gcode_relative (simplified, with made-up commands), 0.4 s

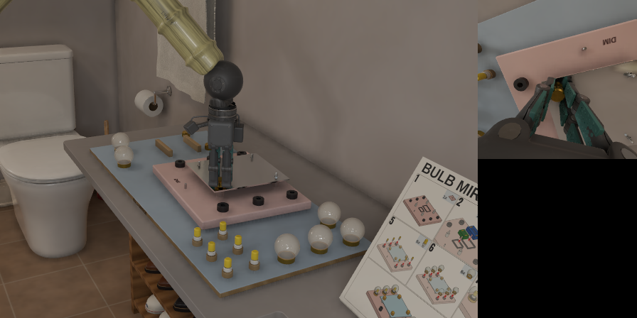R 685 -377 85, 0 0 -100, 71 71 0, 21. Camera -125 -1363 652, 61 70 -38, 76 -65 4

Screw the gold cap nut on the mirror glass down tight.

G91 G1 X-0.4 Y-1.2 Z0.5 A-0.3 B0.3 C1.3 S31.5
